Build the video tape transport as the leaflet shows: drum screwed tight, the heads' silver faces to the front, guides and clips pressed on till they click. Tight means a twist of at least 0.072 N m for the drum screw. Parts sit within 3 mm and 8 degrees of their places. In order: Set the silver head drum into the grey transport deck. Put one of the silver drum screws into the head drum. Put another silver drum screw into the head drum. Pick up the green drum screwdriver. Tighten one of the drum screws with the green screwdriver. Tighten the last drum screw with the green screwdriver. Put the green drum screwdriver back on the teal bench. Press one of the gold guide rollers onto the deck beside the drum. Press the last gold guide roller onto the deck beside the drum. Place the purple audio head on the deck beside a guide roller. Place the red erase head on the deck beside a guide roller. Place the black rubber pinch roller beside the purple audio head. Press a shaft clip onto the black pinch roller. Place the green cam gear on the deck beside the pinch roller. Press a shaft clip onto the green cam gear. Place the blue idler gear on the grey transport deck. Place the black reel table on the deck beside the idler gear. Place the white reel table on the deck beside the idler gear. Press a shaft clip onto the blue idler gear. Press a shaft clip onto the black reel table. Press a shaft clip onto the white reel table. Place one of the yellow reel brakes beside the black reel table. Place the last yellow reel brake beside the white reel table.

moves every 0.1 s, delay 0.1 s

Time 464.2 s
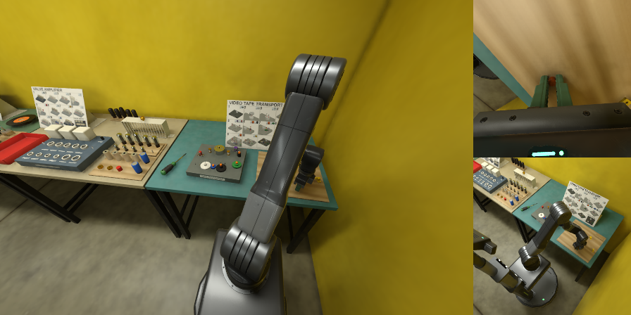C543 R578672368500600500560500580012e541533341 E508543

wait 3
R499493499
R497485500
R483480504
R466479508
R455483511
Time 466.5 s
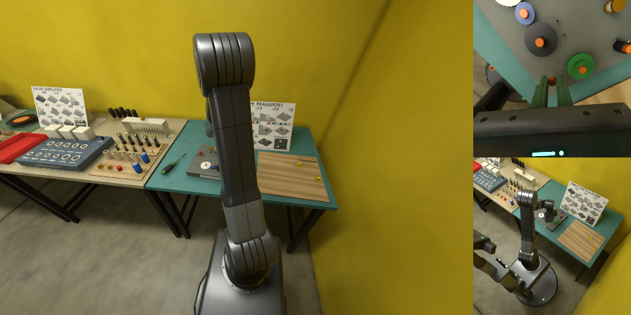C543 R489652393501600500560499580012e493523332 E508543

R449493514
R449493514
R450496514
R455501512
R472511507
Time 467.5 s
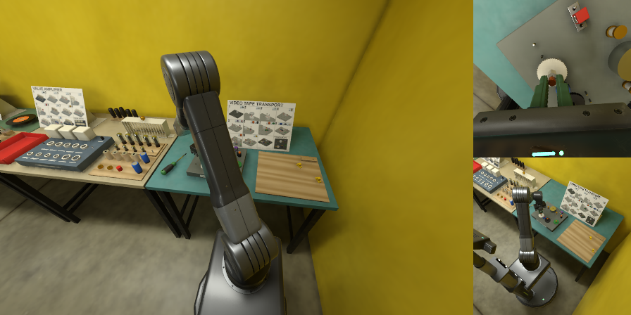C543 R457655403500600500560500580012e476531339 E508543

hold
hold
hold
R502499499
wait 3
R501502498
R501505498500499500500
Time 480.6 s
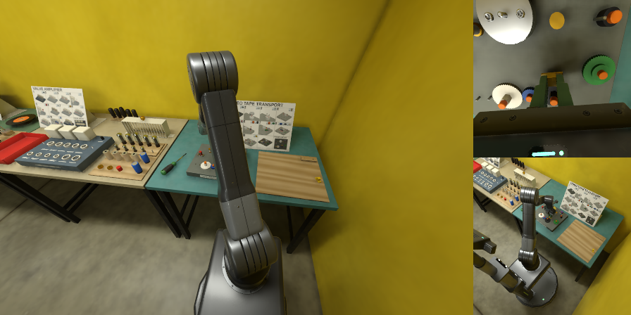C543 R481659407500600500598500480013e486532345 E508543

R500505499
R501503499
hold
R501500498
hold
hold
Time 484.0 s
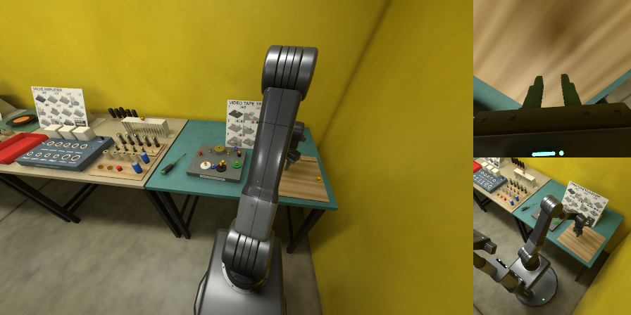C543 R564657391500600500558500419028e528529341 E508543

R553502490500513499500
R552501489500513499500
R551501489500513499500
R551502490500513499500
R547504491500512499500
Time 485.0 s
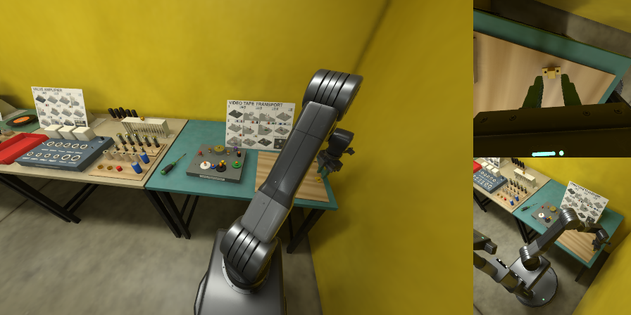C543 R610662383500600500522500403028e554541343 E508543

R499499499
hold
hold
R498499500
R497499500
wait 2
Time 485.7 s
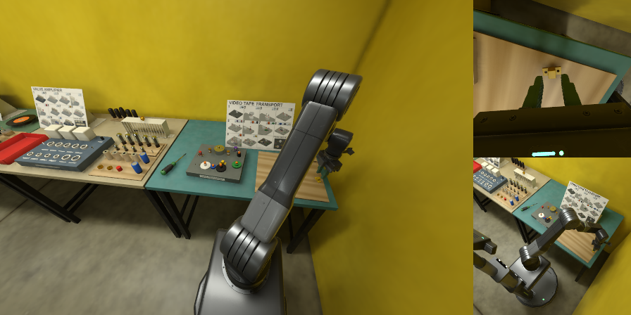C543 R609662383500600500522500402028e554541343 E508543

hold
R499505499
R499510499500499500500
R499512499
R499511499
R499509499
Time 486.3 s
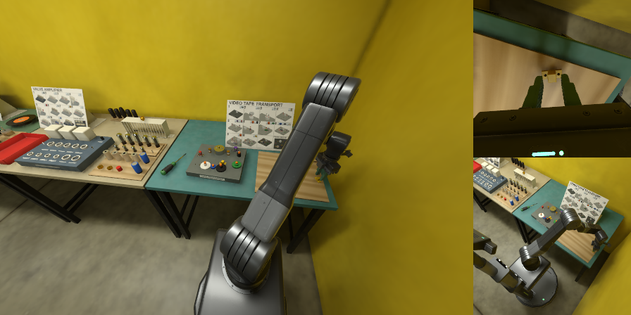C543 R609667383500600500523500403028e556543344 E508543

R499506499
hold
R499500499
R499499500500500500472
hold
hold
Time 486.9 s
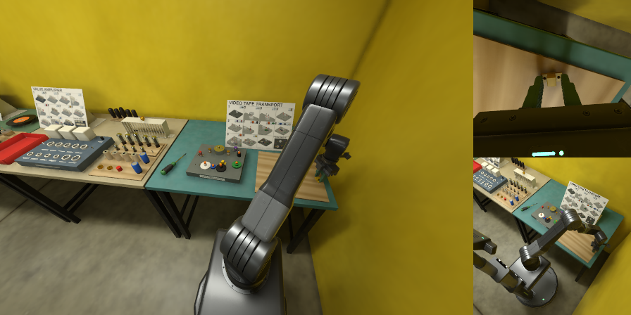C543 R609669383500600500523500403028e557544345 E508543

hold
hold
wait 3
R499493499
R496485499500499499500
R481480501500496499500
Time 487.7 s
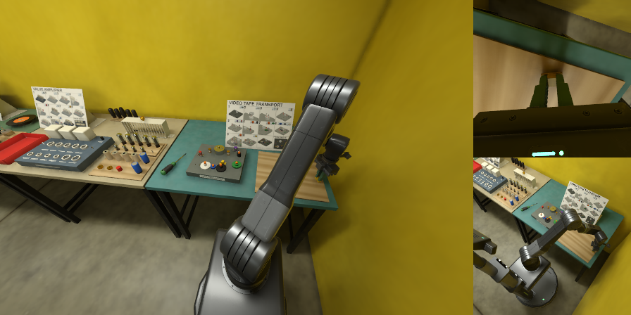C543 R609668383500600499523500403013e556544345 E508543

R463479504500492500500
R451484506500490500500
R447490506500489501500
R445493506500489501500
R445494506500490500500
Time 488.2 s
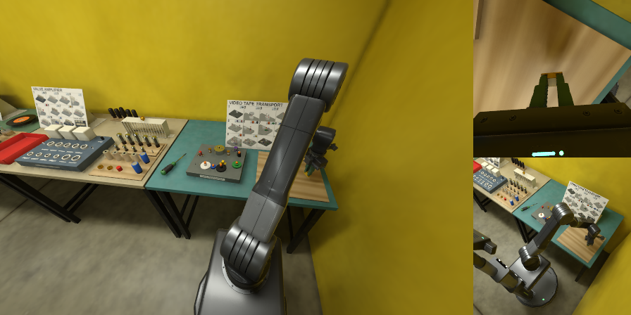C543 R590660386500600500537499407013e543534342 E508543

R444494506500490500500
R444494506500489501500
R445493506500489501500
R445494506501490501500
R445494506501490500500
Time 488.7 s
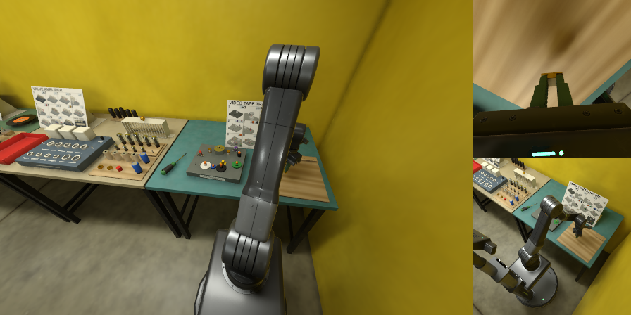C543 R560657390501600499555499416013e525528340 E508543

R445494506500490500500
R445494506500489501500
R445494506500489501500
R445493506500489501500
R445493507500490501500
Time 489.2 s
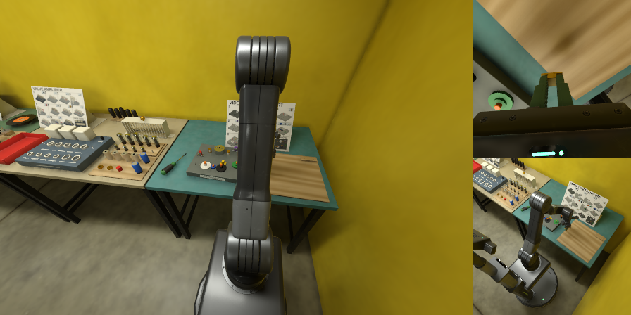C543 R529654394501600500571499429013e510524337 E508543

R445494507500490501500
R445494507500489501500
R445494507500489500500
R445494507500490500500
R446494506500490501500
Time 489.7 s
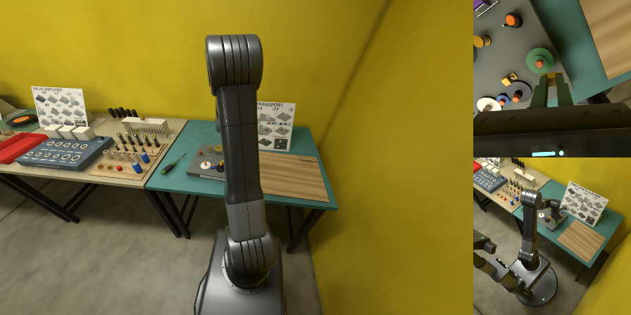C543 R499651398501600500584499445013e496524335 E508543

R446494506500489501500
R446494507500489501500
R446494507500490501500
R446494506500490501500
R446496506500490501500
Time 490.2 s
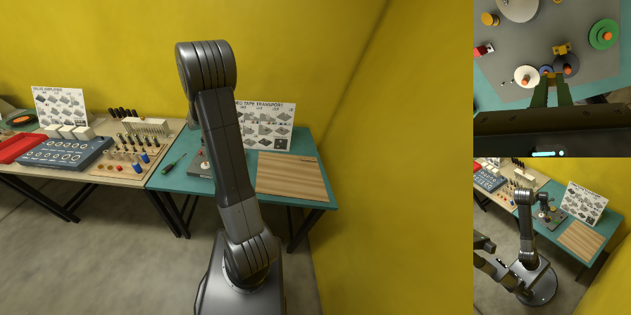C543 R469648402501600500593499463013e483526335 E508543

R450505506500490501500
R457515505500490501500
R475521503501493500500
R492522500
R501514498
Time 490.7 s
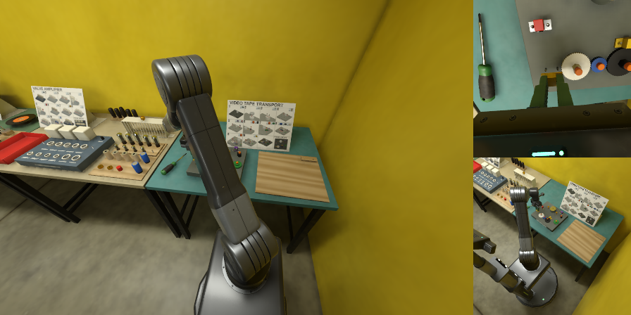C543 R445653405501600500598499480013e470533340 E508543

R502504499500500501500
hold
hold
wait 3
R502499499
hold
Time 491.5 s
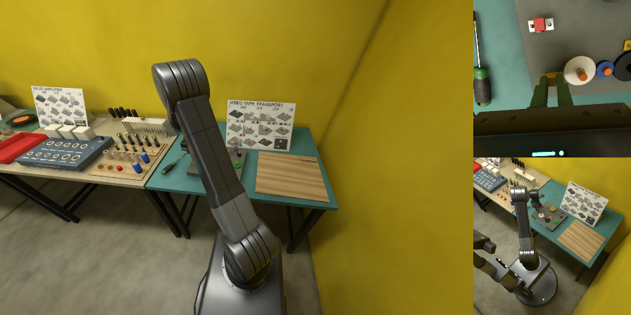C543 R445656405500600500598500480013e469535341 E508543

hold
hold
R501501499
R501504498
R501505498
R501506499
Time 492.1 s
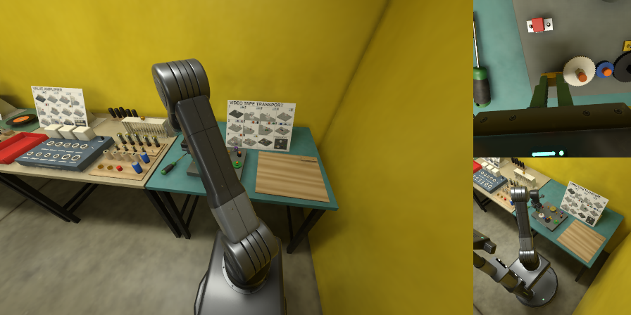C543 R445657405500600500598500480013e469535342 E508543

R501506499
R501507499
R501505499
R501503499
hold
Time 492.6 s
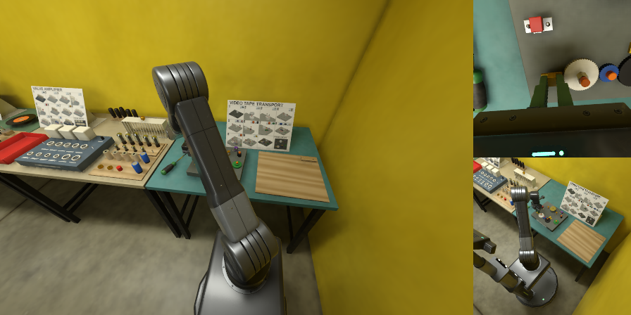C543 R445661405500600500598500480013e468537343 E508543

hold
R501500499500500500515
R501500499500500500510
hold
hold
hold
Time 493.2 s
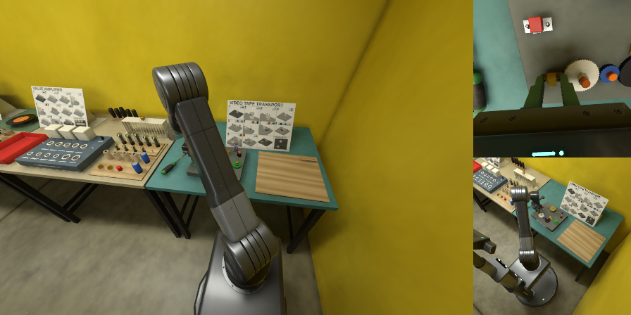C543 R445662405500600500598500480023e468537344 E508543

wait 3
R501492499
R501483498
R506469498
R512458497500500500540
R519452496500500500540
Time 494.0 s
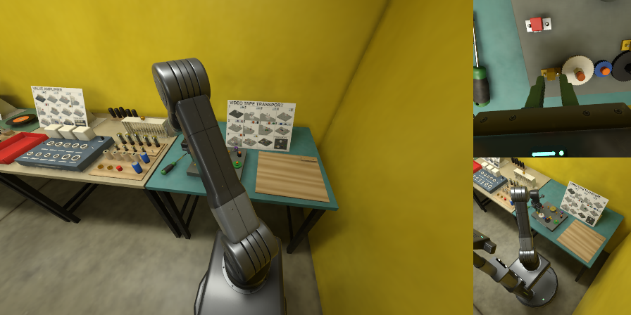C543 R446654405500600500598500480023e471534340 E508543

R524452495500500500540
R527453495500500500540
R528453494500500500540
R528454494500500500540
R526456495500500499535
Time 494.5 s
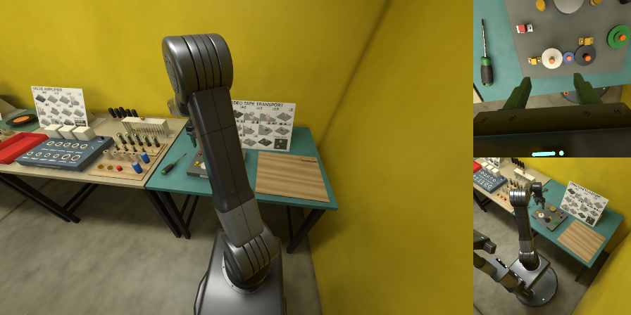C543 R459628402500600500598500480075e484522327 E508543

R521464496
R516474497
R509487498
hold
hold
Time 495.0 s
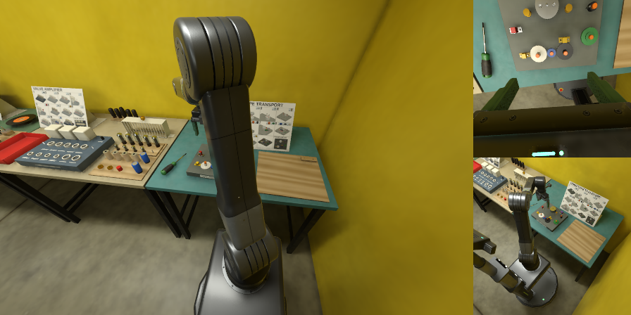C543 R468612401500600500598500480110e491517318 E508543

hold
hold
hold
hold
hold
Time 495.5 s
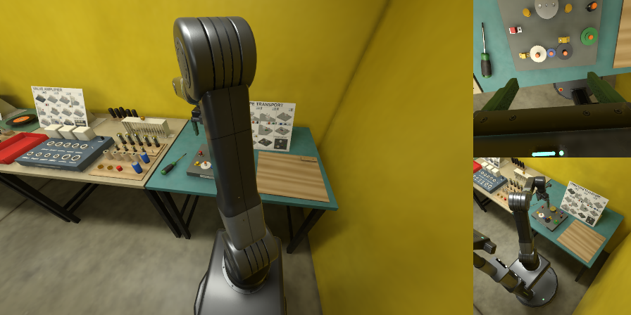C543 R468612401501600500598499480110e491517318 E508543

hold
hold
hold
hold
hold
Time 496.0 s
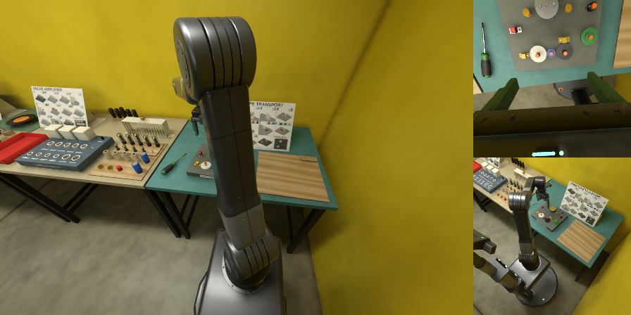C543 R468612401501600500598499480110e491517318 E508543

done
